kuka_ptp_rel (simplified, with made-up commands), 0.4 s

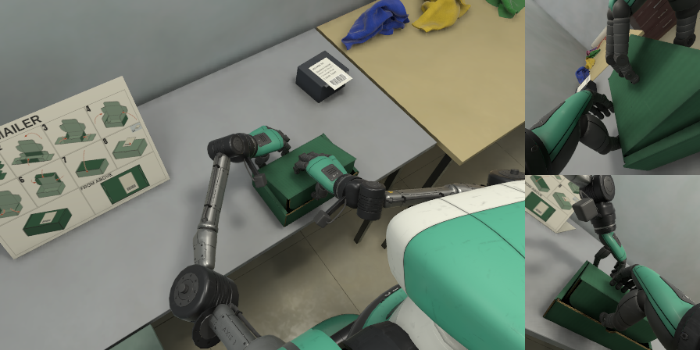R joints 37 44 -61 131 -3 -79 68, 457 -81 903, 34 2 -94, 94 5 34, 56, tips 15 12 124, 21 82 125, 4 83 125, -12 82 122, -27 84 109. L joints 62 14 -59 62 88 -56 -59, 581 -60 863, 12 -20 -97, -9 97 -21, 47, tips 15 -16 124, 21 -77 125, 4 -77 125, -12 -78 122, -28 -80 109. Torso joints 268. Base. Camera 75 293 1777, 44 -28 -85, -50 -86 2

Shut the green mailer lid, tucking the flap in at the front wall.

R: PTP_REL {A1 0.23, A2 -0.17, A3 0.66, A4 -0.08, A5 3.79, A6 -1.42, A7 -1.30}
R: GRIP(42.9)
R: SET_thumb({thumb_x 1.0, thumb_y -0.1, thumb_z 0.4})
L: PTP_REL {A1 0.23, A2 -0.45, A3 0.13, A4 -0.96, A5 0.18, A6 -0.15, A7 -0.54}
L: GRIP(46.4)
